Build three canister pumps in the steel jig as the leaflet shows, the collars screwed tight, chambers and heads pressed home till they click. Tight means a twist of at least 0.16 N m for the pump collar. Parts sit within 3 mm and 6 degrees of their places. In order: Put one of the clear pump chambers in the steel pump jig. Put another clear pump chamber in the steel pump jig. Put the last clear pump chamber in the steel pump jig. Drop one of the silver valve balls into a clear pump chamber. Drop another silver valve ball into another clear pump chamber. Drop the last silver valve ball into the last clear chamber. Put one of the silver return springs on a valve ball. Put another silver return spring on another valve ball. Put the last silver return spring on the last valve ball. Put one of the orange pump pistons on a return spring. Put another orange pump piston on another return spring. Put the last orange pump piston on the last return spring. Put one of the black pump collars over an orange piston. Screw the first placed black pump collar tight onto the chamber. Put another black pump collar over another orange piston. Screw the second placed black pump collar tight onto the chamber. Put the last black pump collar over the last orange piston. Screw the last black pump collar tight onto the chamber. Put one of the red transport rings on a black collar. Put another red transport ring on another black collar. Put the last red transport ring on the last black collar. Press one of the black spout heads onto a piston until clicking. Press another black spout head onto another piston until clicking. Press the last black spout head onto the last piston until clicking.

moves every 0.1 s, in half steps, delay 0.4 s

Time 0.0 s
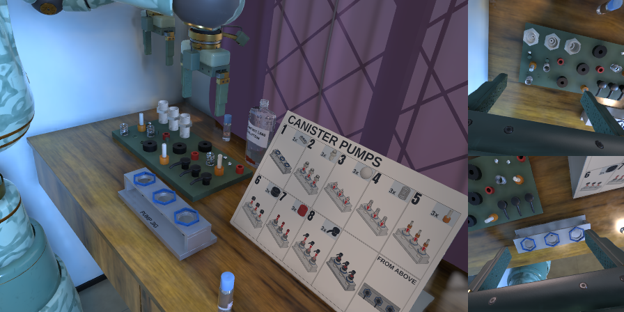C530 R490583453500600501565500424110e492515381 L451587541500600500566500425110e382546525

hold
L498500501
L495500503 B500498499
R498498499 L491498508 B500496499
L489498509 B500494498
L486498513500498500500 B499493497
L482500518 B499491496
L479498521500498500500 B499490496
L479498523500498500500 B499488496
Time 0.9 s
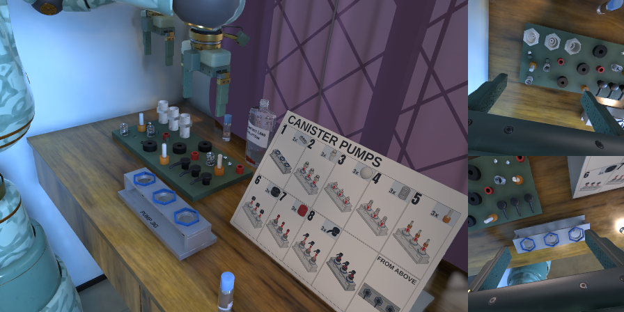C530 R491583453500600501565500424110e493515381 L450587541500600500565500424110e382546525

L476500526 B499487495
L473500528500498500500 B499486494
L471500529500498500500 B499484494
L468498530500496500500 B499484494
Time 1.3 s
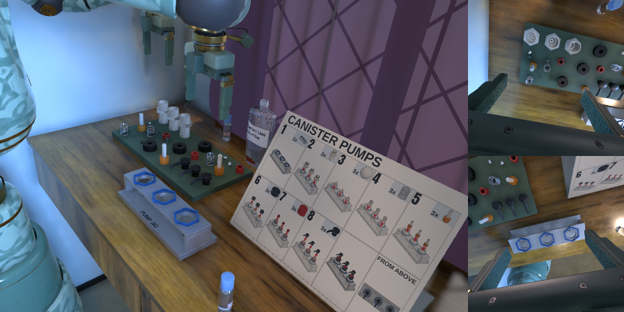C530 R493583448500600501564500423110e494515376 L450587541500600500565500424110e382546524

L468500532 B499483494
L467500534500498500500 B499483493
L467500534500498500500 B499483493
L470498533500496500500 B498483494
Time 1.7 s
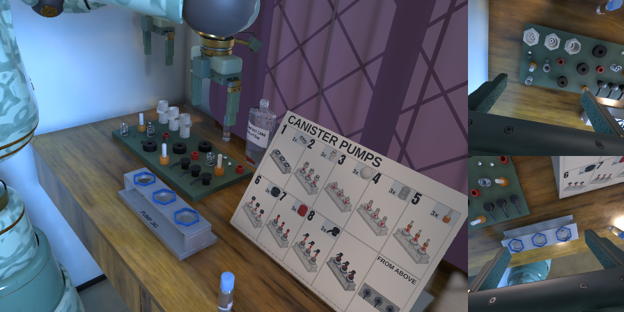C530 R498583441500600501563500422110e498515368 L451587541500600500565500424110e382547522

L468498532 B498483494
L468498530 B499484494
L471500529500498500500 B499485494
L473502529 B499486494
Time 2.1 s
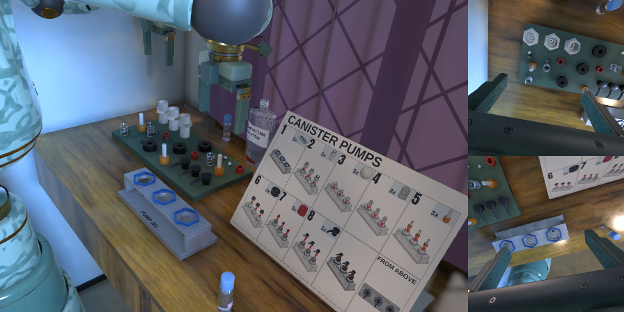C530 R502583434500600501562500421110e500515362 L451587541500600500565500424110e383547520

L476500524500498500500 B499487495
L476498524502498501500 B499488496
L479498521 B499489496
L482498518500498500500 B499491496
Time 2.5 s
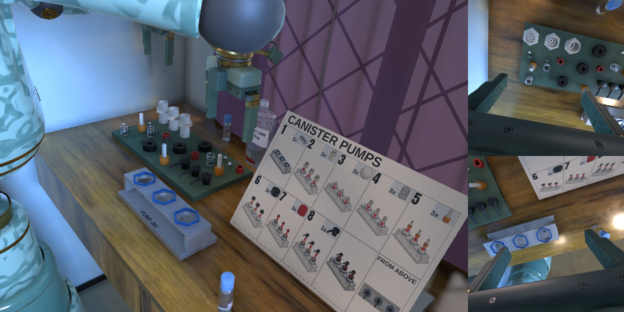C530 R506583426500600501560500420110e503515354 L450587541500600500565500424110e384547517

L485500514 B500492497
L489500509 B500494498
L494500507
L496498505 B500499499
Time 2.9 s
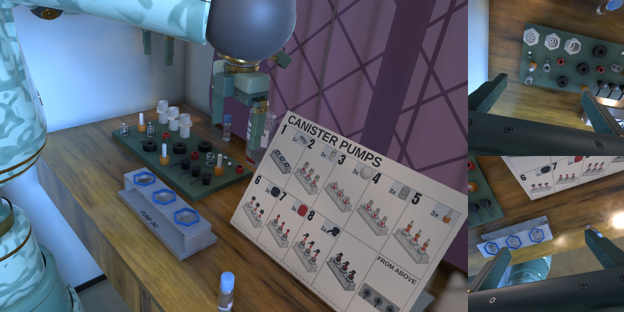C530 R509583420500600501559500419110e505515348 L450587541500600501565501424110e385546515

L494498507 B500499499
L491500508500498500500 B499498498
L489500509e496504499 B498497496
L486498513500498500500 B498495494
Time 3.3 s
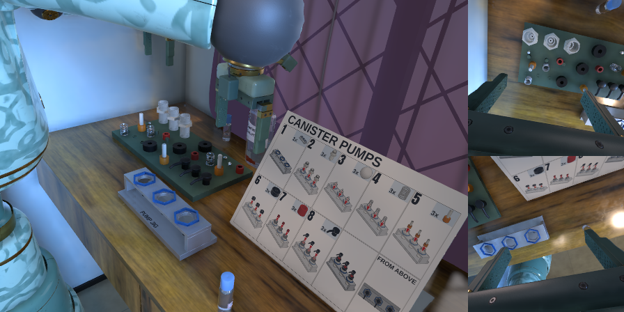C530 R510583417500600501559501419110e506515345 L451587541500600500565500424110e385546514

L480498517500496500500 B497494492
L476500524 B497493491
L473500528500496500500 B496491489
L470498531500494500500 B495490488
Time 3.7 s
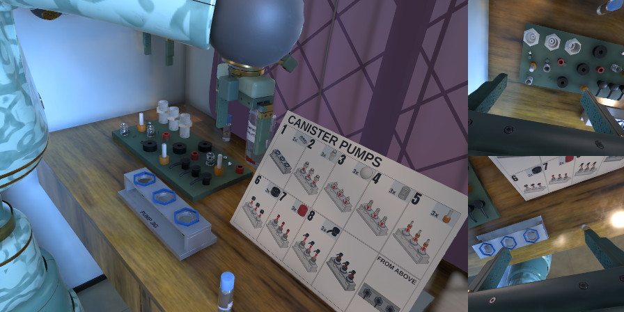C530 R510583415500600501558500419110e506515342 L451587541500600500565500424110e386546512

L468498532502494501500 B495489486
L462498537502494501500 B494488484
R500500500 L461500541500494500500 B494487483
L458498542500494500500 B494486483
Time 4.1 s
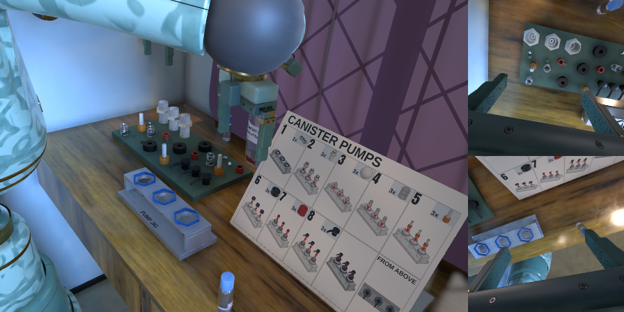C530 R511583409500600501556500417110e505515337 L450587542500600500565500424110e386546511

L455498545500492500500 B493485482
L453500547500492500500 B493485481
L451498546500492500500 B493485480
L452498549500492500500 B493484480
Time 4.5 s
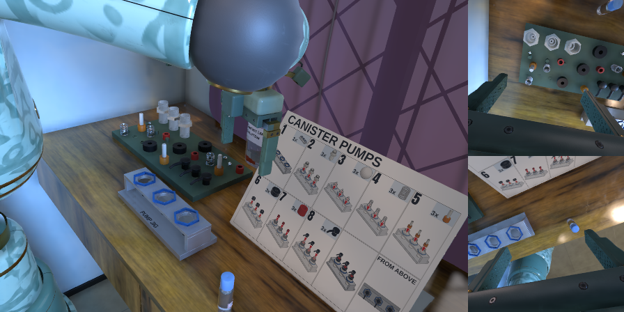C530 R513583398500600501552500415110e503515327 L451587541500600500565500424110e388545508

L454500549500492500500 B492484480
L453498547502492501500 B492484481
L452498549502492501500 B493485481
L455500547500494500500 B493485481
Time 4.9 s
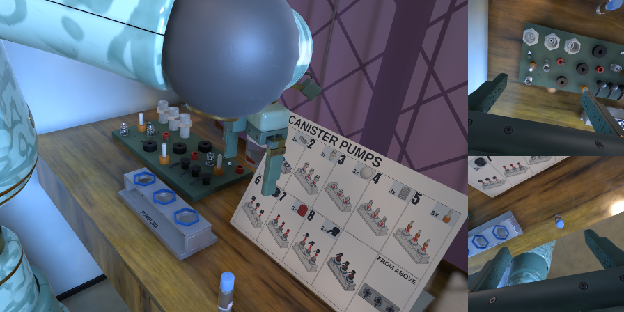C530 R514583383500600501547500412110e499515310 L451587541500600500565500424110e390542504

L457500546500494500500 B493486481
L458500542500494500500 B493486482
L460498538502494501500 B494487484
L464500537500494500500 B495488485
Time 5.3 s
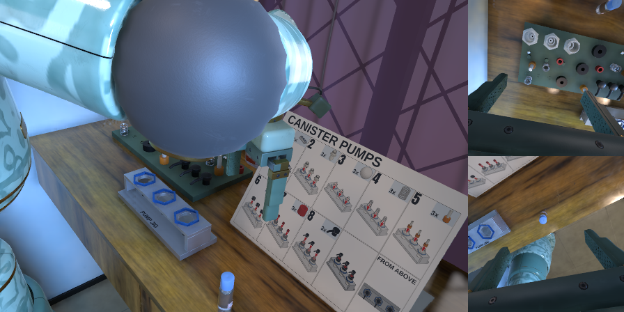C530 R514583368501600501542501409110e495515297 L451587541500600500566500424110e393540499

L469498535500494500500 B495489486
L472500531500494500500 B495490488
L474498526 B496491490
L477498522502496499500 B497493491
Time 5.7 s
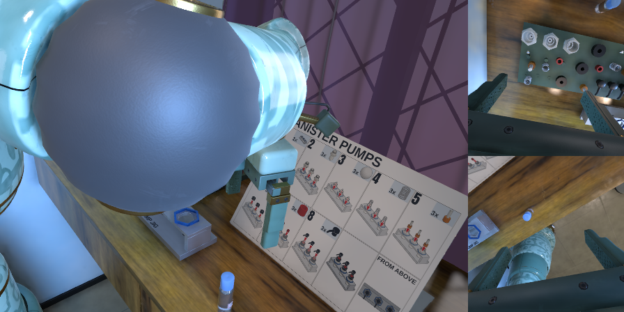C530 R513583357501600501538500407110e492515288 L451587540500600500565500424110e395539496

L484500518 B497494492
L490500514500498500500 B498496494
L491498508
B500499499
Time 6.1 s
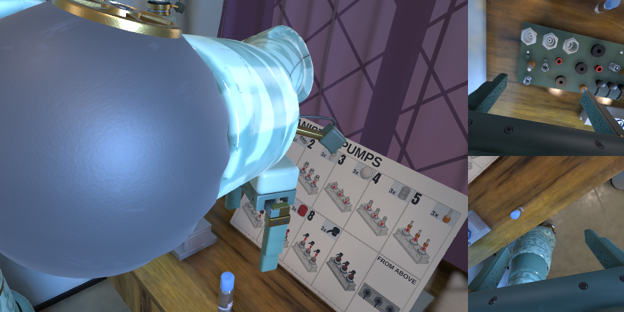C530 R513583348501600501534500406110e489515280 L451587540499600500565500424110e398537492

hold
L500500500
hold
hold
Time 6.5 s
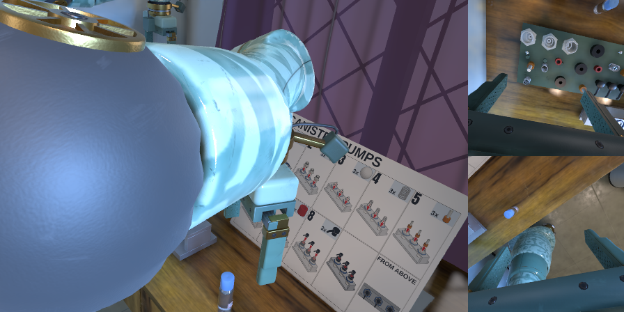C530 R512583344501600501533500406110e487515276 L452587540500600500565500424110e399536491

hold
hold
hold
Re501504498 L498498499e498506501
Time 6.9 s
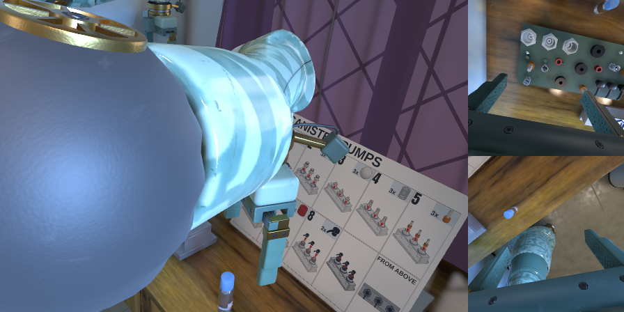C530 R512583344501600501533500406110e488515276 L452587540500600500565500424110e399536491

R500498500e502508499 Le497512503
Re503510497 L500498500e496514505
Re503510497 Le498514506
R498498499e503510497 Le498516506
Re503512497 Le498520506
Re503516497 L498498499e498522508
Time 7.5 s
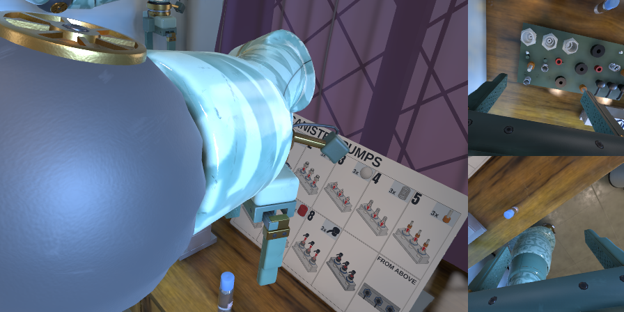C530 R512583344501600501533500406110e488516276 L452587540500600500565500424110e399537491

Re506518495 Le498524508
Re506518495 Le497524510
Re506518495 Le499524510
R500498500e505520497 Le499524510
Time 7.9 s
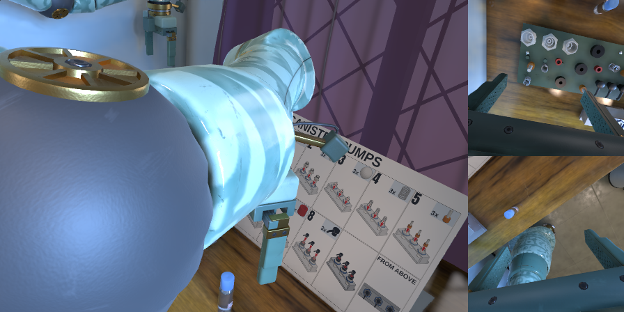C530 R512583344501600501533500406110e488518275 L452587540500600500565500424110e398540492

Re507520498 Le499524510
Re507522498 Le499526512
Re507524498 Le500526513
Re507524498 L498498499e500524513
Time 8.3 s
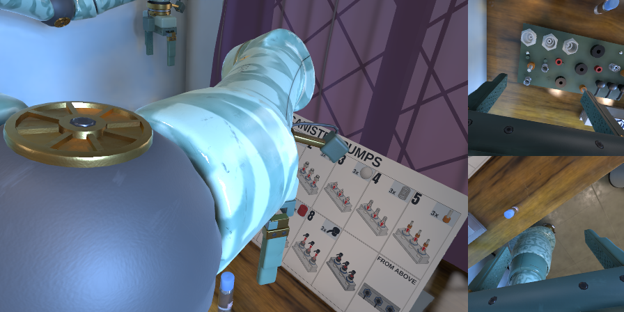C530 R512583344501600501533501406110e490523274 L452587540500600500565500424110e398547495

Re507522498 Le500522513
Re509522498 Le499520512
Re508524500 Le500520513
Re508524500 Le499516512
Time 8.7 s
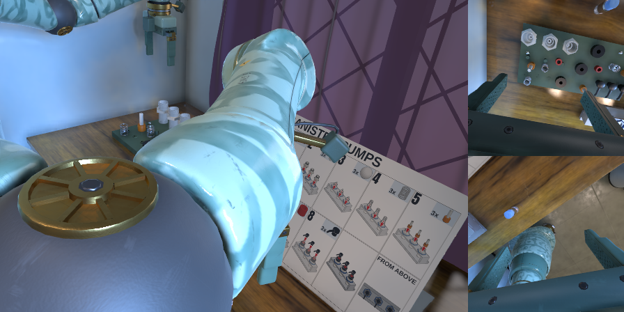C530 R512583344501600501533500406110e491527274 L452587540500600500565500424110e397551497

Re508522500 Le499514512
Re508522500 Le499514512
Re508522500 Le499514512
Re508522500 Le499514512
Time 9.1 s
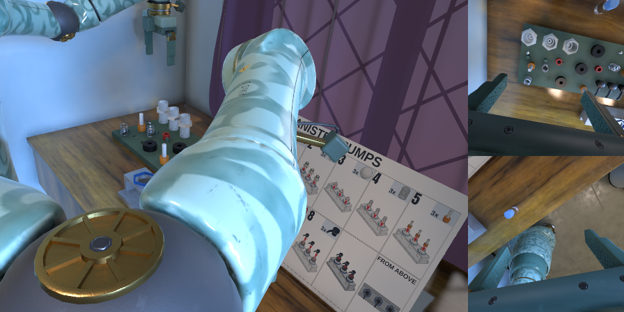C530 R512583344501600501533501406110e492531274 L452586540500600500565500424110e397555499

Re510524503 Le500514513
Re510526503 Le501514511
R500500500e510524503 Le501512511
Re510522503 Le501512511
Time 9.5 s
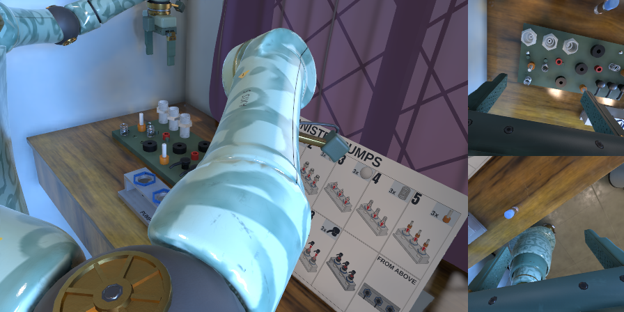C530 R512583344501600501533501406110e494537273 L452586540500600500565500424110e397559502

Re512524503 Le501512511
Re511526505 L500500500e502512509
R500500500e511522505 Le500508506
Re509518505 Le500504506
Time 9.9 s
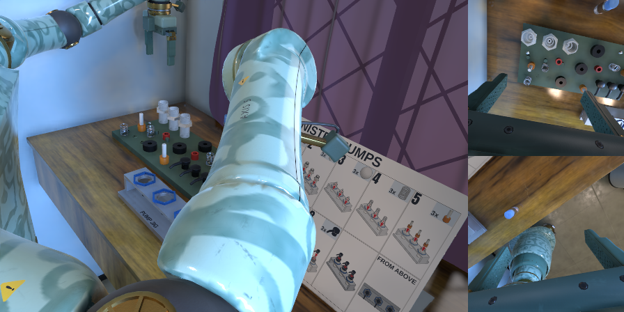C530 R512583344501600501533501406110e496541274 L452586540500600500565500424110e397561504

Re507514504 Le499504504
Re507514504 Le501506502
Re505510504 L500500500e499502502
Re505510504 Le499502502
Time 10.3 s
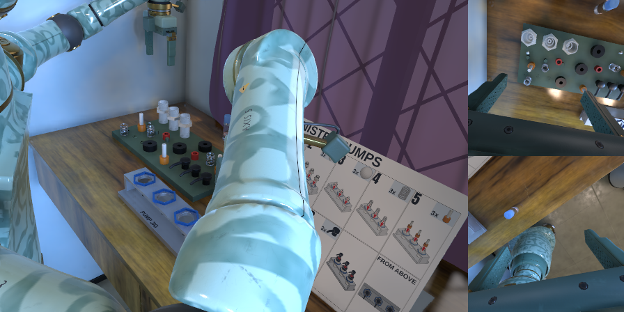C530 R512583344501600501533501406110e498546274 L452586540500600500565500424110e397564506

R501502498
Re504506501 Le500502500
Re503506503 Le500502500
R498502499
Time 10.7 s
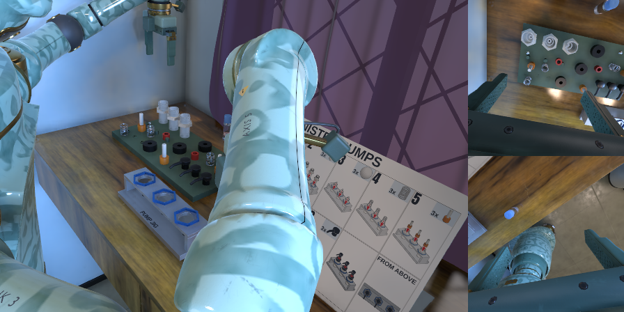C530 R512583344501600501533500406110e499549275 L452587540500600500565500424110e397564507

hold
hold
hold
R500500500 L516508496500506500460
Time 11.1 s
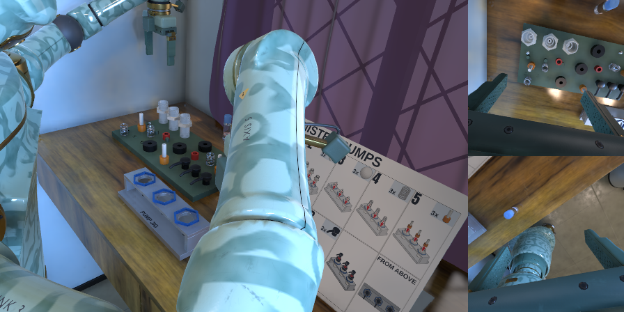C530 R512583344500600501533500406110e500550275 L452587540500600500565500424110e397564507

L538516492500516500460e527500502
L564524488500528500460e546502499
L582530484500538500472e560504495
L582540483500542500500e560508493
L569552487502536501500e548516493
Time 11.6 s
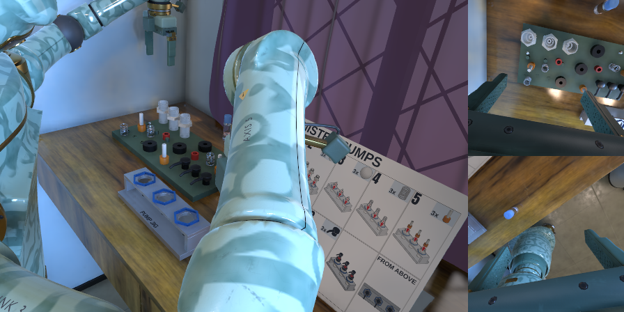C530 R512583344501600501533500406110e500551275 L454588540500600500563500422089e399565507

L540572493502522499500
L515590498501508498500
L498598501
L496594501
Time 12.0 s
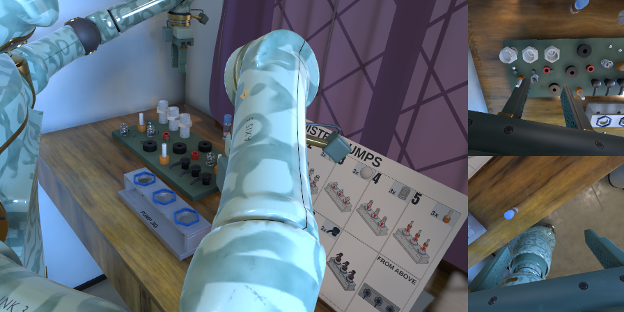C530 R512583344501600501533501406110e500550275 L468593537499600500543500410046e409565506

L498572499
L501546498
L498520499
hold
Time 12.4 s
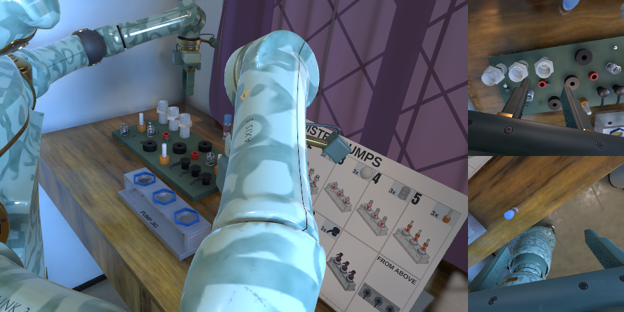C530 R512583344501600501533501406110e500551276 L473611536500600500535500406046e410573506

hold
hold
hold
hold
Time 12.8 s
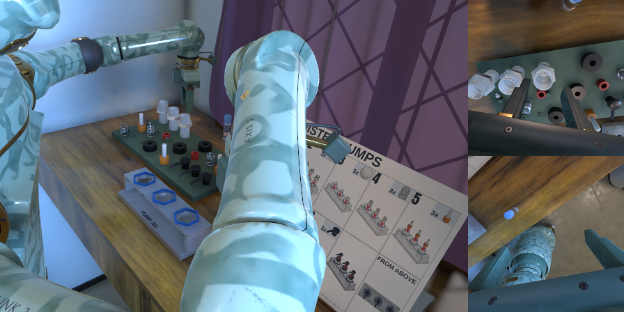C530 R512583344500600501533501406110e500551275 L473622536500600500535500406046e408577506

hold
L499498498
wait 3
L497514503
L492532506
L493548504
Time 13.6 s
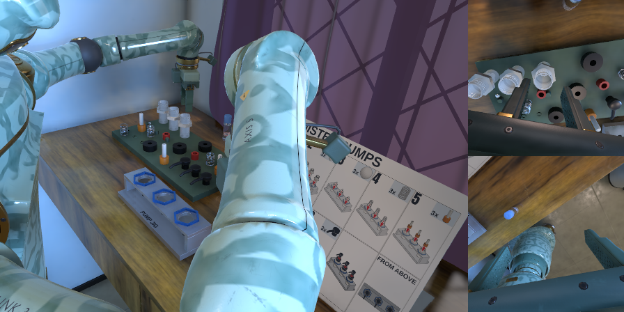C530 R512583344500600501533501406110e500551276 L473622536500600500535500406046e408577506

L498554501
L500540500
L500522500
L498506499
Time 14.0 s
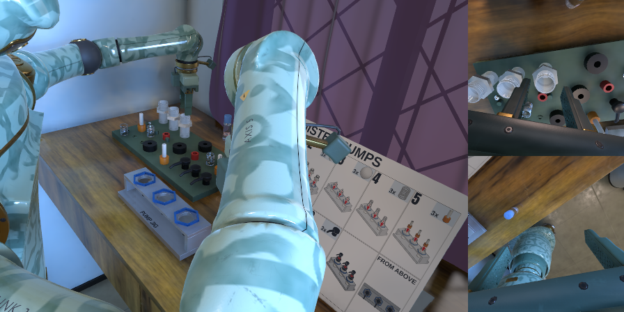C530 R512583344500600501533501406110e500551275 L472626537500600500535500406046e407578506

hold
hold
hold
L500498500500500500460
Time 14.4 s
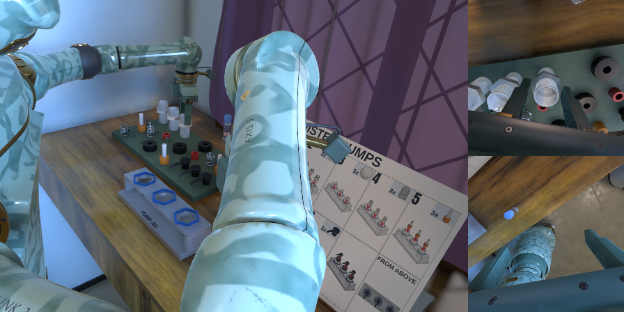C530 R512583344500600501533501406110e500551275 L472634537500600500535500406046e407581506

L500498500500500500460
L501498498500500500465
hold
hold
hold
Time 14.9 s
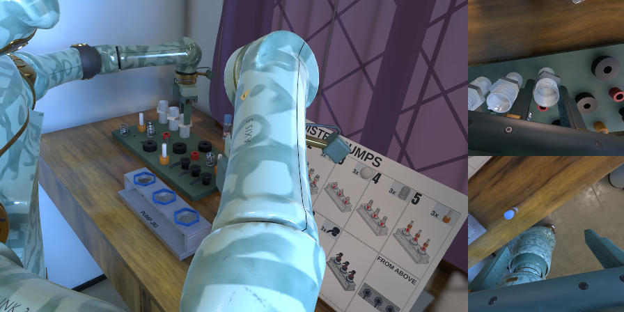C530 R512583344500600501533501406110e500551275 L472634537500600500535500406030e407581506

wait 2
L498482499
L498464499
L498442499
L500430500
L500424500
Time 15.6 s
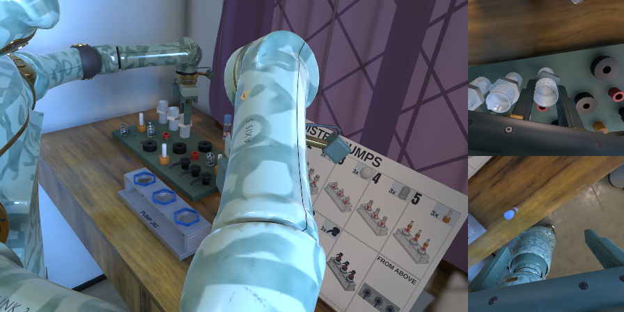C530 R512583344500600501533500406110e500551276 L472633537500600500535500406030e407581506

L500426494
L504436459
L509454419
L512476387498502499500
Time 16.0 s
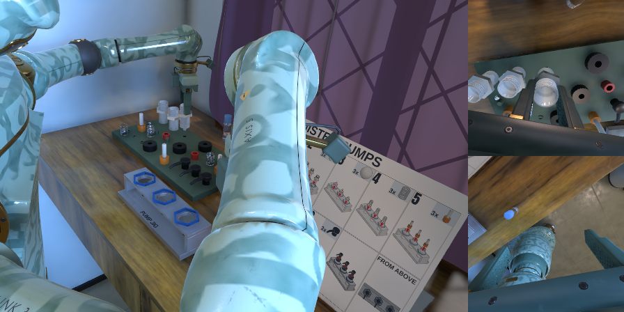C530 R512583344500600501533500406110e500551276 L472621537500600500535500406030e408576506

L513492370
L515500365498502501500
L515502363
L516502361
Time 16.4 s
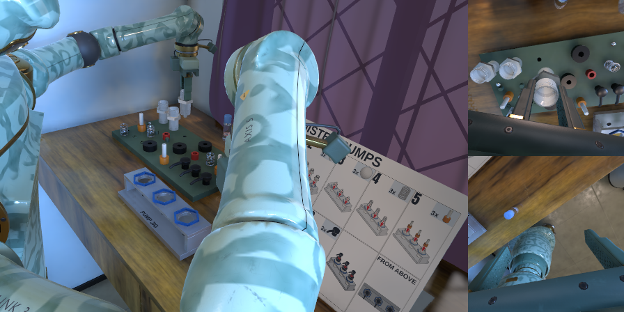C530 R512583344500600501533500406110e500551276 L473610529500600501535501406030e406573506

L517502359
L516502361498502501500
L516504361
L516504361
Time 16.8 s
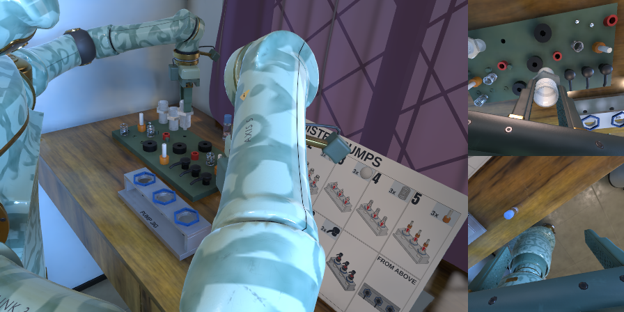C530 R512583344500600501533500406110e500551276 L476609498500600501534501406030e407572506

L517502363498502499500e581498474
L515502363e587498467
L515502363e594492457
L516502361e597488447
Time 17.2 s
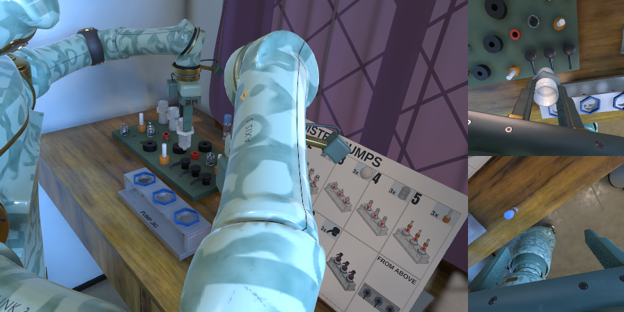C530 R512583344500600501533500406110e500551276 L479610473500600501533501406030e416570505

L516502367498502499500e596488436
L513506385
L509514413
L506520445
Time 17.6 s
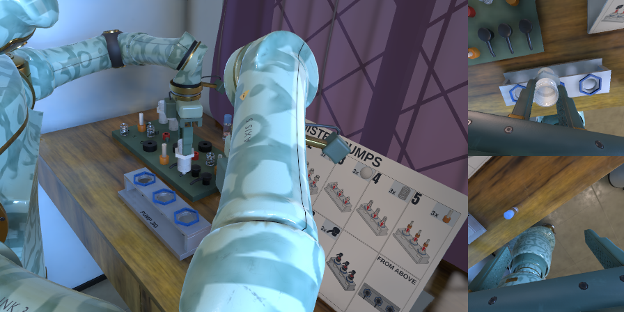C530 R512583344500600501533500406110e500551276 L482610442500600501532501405030e439568494

L502522471
L499514489
L499506498
hold
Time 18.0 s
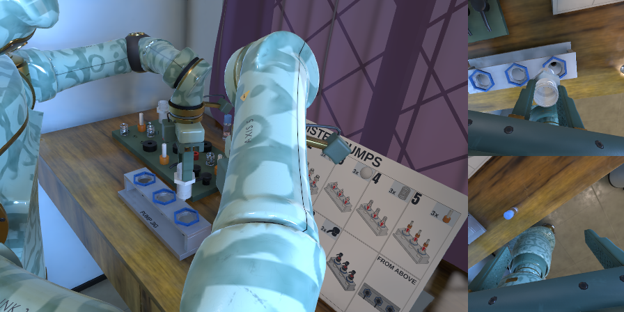C530 R512583344500600501533500406110e500551276 L484612421500600501531501405030e451567484

hold
hold
L500504500
L500508500500498500500
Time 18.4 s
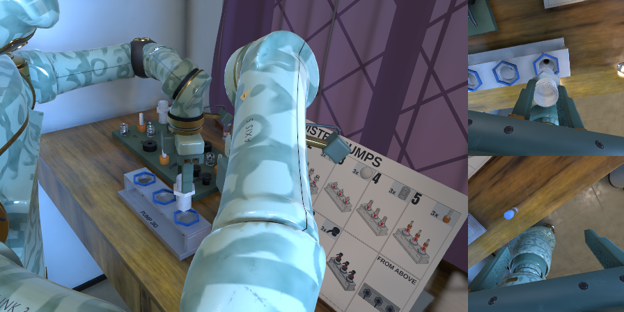C530 R512583344500600501533500406110e500551275 L484615419500600500531500405030e452569483

L502510501
L502510501500496500500
L502510501
L502510501498498499500
L501510502498498499500
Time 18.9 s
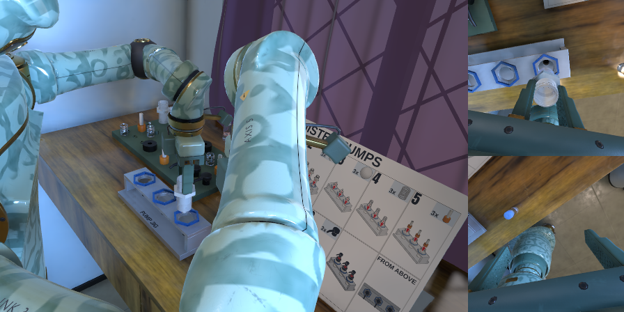C530 R512583344500600501533501406110e500551275 L485616419500600500532500405030e452570483

L501510502500496500500
L502512501
L500512500
L500510500
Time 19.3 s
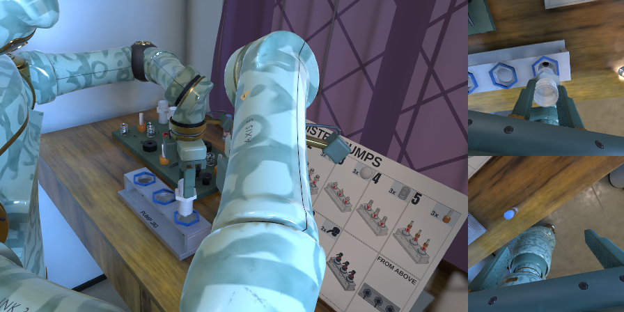C530 R512583344500600501533501406110e500551275 L485618419500600500533500406030e452571483

L498510499e500516500
L498510499
L500512500
L500510500
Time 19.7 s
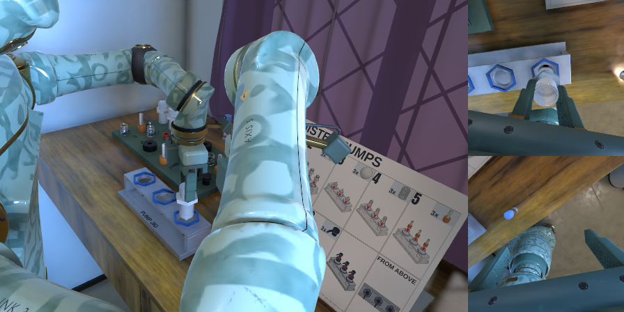C530 R512583344500600501533501406110e500551275 L486621420500600500535500406030e452573483

L498510499
L498510499
L498512499
L500512500
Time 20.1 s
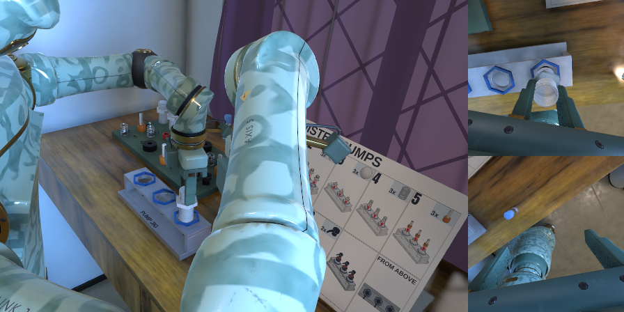C530 R512583344500600501533501406110e500551275 L486623420500600500535500406030e452576483

L500510500
L498510499
L498510499
L498510499
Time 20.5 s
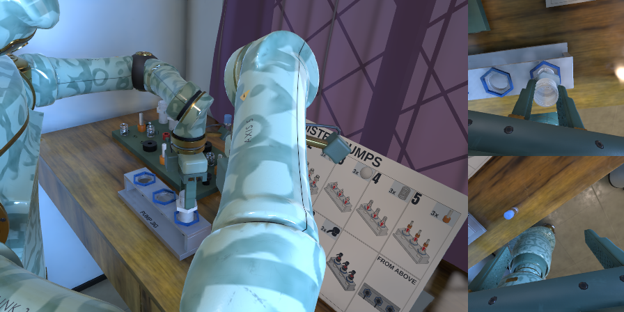C530 R512583344500600501533501406110e500551276 L486626420500600500535500406030e452578483

L500510500
L500512500
L500510500
L498510499
